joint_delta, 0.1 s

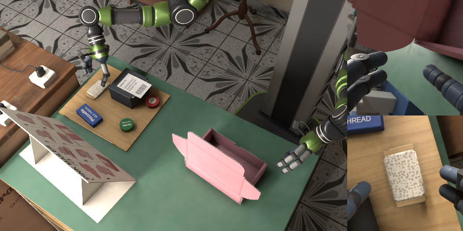R joints 39 38 60 45 -105 54, 641 -534 888, 38 -1 -93, -3 -100 0, 77, tips 0 -48 146, 12 46 147, -12 46 146. L joints 19 -13 129 31 -97 -10, 513 232 950, 90 -24 -37, -44 -32 -84, 40, tips 0 29 145, 12 -28 147, -12 -28 147. Torso joints 610. Base. Camera 1075 354 1989, -38 -40 -83, -68 73 -4

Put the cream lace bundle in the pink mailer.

R499499492498507493501t500500500i500501500m500501500 L500500500500500500501t500500501i500501500m500501500 B500500500
